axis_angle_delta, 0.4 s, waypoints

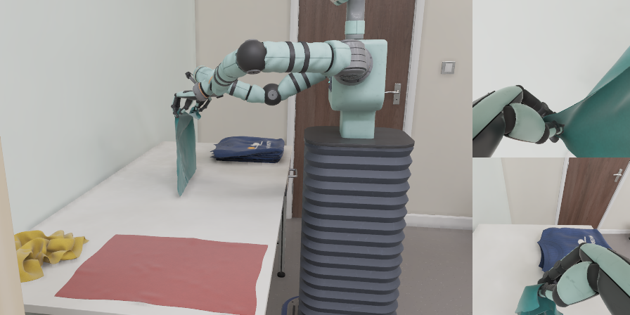R 632 -275 1076, 56 -15 -82, -49 -86 -17, 0, tips 12 32 104, 18 40 105, 3 38 105. L 613 110 1111, 42 0 -91, -89 18 -41, 0, tips 14 -38 104, 19 -43 106, 4 -32 102. Base. Camera 159 1612 1359, 15 -96 -25, -99 -16 0

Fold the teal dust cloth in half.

right position: 0.0 0.0 0.0; rotation: -0.53 -0.32 -0.79 0.1; thumb: 0.7 3.9 -2.6; index: -0.6 -2.7 -1.9; middle: 0.2 -1.4 -1.0
left position: 0.0 0.1 0.0; thumb: 0.5 -3.6 -2.6; index: -0.5 2.9 -1.9; middle: 0.1 0.8 -0.5
base: -0.2 6.4 0.1
